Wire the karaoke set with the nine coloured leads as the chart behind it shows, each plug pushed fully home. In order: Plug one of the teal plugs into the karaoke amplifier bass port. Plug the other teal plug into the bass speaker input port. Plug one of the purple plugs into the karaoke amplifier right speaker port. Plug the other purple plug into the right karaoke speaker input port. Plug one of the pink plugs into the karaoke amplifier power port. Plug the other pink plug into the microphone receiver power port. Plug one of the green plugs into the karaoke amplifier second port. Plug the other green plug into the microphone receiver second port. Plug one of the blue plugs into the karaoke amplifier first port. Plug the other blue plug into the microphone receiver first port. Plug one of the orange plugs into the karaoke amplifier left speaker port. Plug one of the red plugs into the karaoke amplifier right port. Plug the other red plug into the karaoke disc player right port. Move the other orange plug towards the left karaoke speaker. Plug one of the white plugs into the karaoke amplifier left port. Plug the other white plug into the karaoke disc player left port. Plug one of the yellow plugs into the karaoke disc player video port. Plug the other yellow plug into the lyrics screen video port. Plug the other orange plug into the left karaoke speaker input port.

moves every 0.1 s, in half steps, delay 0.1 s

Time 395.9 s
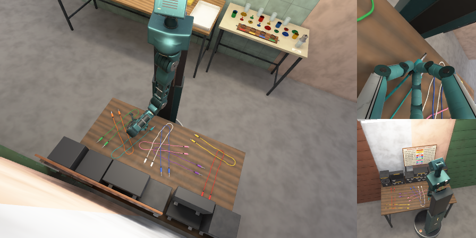C562 R474831414554564554584462462009t500485652i508504650m487508652e498767423

R515474476485518508500
R519484465481526511500
R519492461479528511500
R518494459479528511500
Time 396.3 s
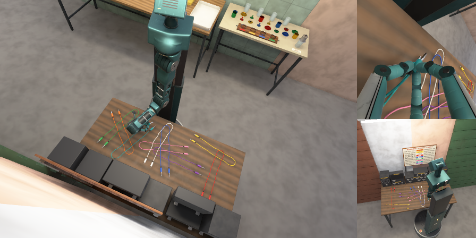C562 R477827408556574537581463454009t500485652i508504650m487508652e501767427

R518496457481530509500
R516498457481530507500
R514496458481530507500
R514494456481532507500
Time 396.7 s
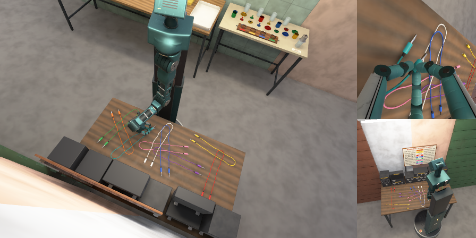C562 R480827398556582514572460443009t500485652i508504650m487508652e504767430

R512494456482532505500
R512494458484532504500
R510494458484534504500
R508494458482534503500
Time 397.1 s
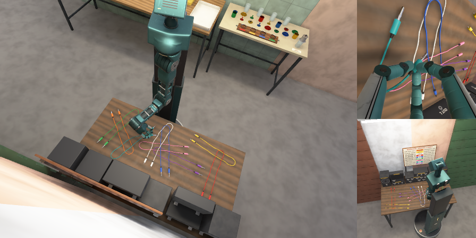C562 R483825386552585487557455431009t500485652i508504650m487508652e506767432

R506492459484534500500
R506490461486534500500
R504490461486534500500
R503490463486534500500
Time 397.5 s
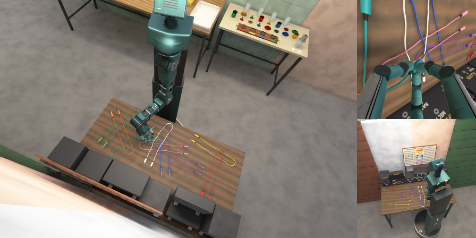C562 R484824378546583468541448425009t500485652i508504650m487508652e507767434

R501490465486534498500
R501490465487534496500m504497498
R499490468487534496500
R500490470489534496500
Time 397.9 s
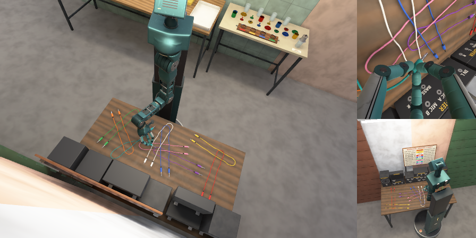C562 R484821370536578449520440423009t500485652i508504650m487508652e509767436

R498492472489534494500m504496498
R496492472489534494500m504496498
R497492476491534491500t500504498m504496498
R497492478491534491500m504496498
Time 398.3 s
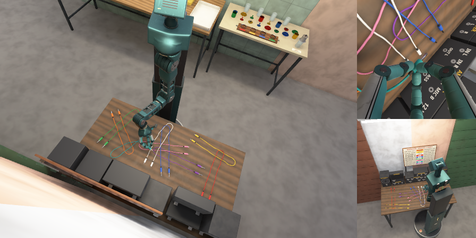C562 R483819363525572435497433425009t500486652i508504650m487508653e511767438

R495492479491534491500m504496498
R495494481492534489500m504496498
R493494483492534487500m504496498
R494496485492534487500m504496498
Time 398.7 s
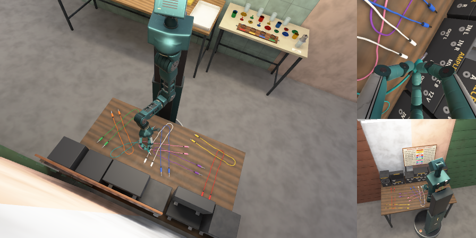C562 R482818358512566426474430433009t500486652i508504650m486508653e512767440

R494498487494534487500m504496498
R494500489494534487500m504496498
R495502491494532487500m504496498
R495504493494532485500m504496498
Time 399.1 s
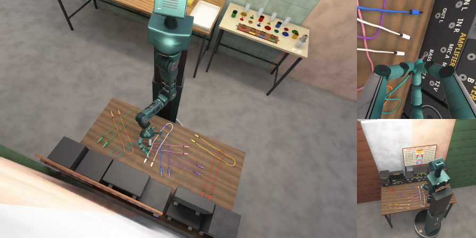C562 R480817355497562421449432448009t500486652i508504650m486508653e514767443

R495504495495532482500m504496498
R495506497495532482500m504496497
R495508497495532482500m504496497
R496510499495530482500m504496498
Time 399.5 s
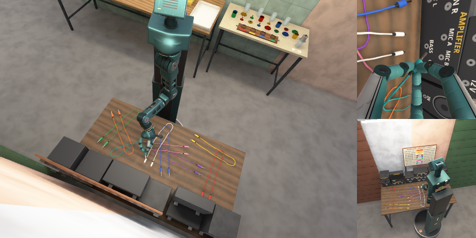C562 R479818354487560421432437463009t500486652i508504650m486508653e515766444

R498514500497530480500m504496498
R498518500497530480500
R498520502497530480500
R501524504497528478500
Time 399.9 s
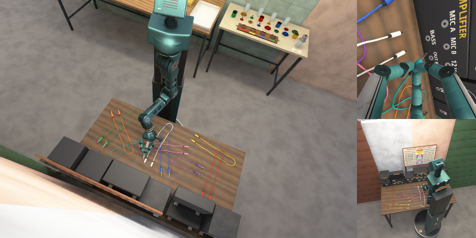C562 R478822354478561424417448482009t500486652i508504650m486508653e517766446

R500526502497524480500
R500528502500522484500
R500530502500516488500
R502530502499508492500
